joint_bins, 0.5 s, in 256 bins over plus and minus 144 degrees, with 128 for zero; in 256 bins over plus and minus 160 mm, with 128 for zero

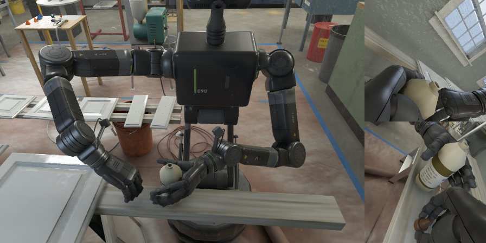R joints -54 120 52 101 134 -51 -61, 473 -246 853, -1 0 -100, 18 98 0, 17, tips 15 31 124, 21 65 126, 4 61 124, -12 57 122, -28 60 109. L joints 40 13 -52 111 13 -32 109, 477 -154 920, 3 -100 -5, -100 -3 0, 96, tips 15 12 123, 21 -105 124, 4 -106 125, -12 -106 122, -28 -104 102. Torso joints 188. Camera 910 -33 1461, -78 -9 -62, -9 100 -3

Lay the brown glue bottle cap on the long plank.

126 128 127 128 128 130 127 7 129 129 127 129 128 128 128 128 128 128 128 128 128 128 128 128 128 128 128 127 128 128 255 128 128 128 128 128 128 128 128 128 128 128 128 128 128 128 128
